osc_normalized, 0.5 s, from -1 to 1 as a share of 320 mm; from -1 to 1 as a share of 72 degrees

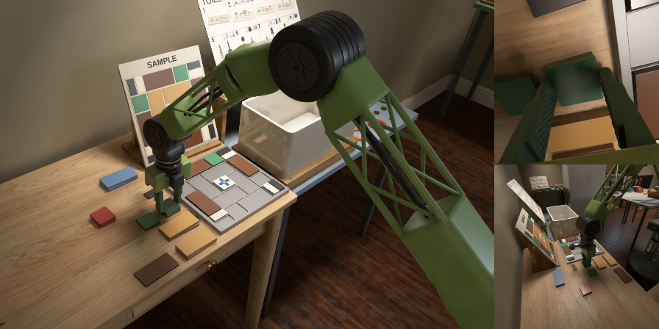R 951 58 17, 0 0 -100, -8 -100 0, 46. Base. Camera 242 667 890, 48 -63 -61, -74 -66 10

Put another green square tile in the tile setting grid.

[0.000, 0.000, 0.043, 0.000, 0.000, 0.000, 0.31, 0.000, 0.000, 0.000]
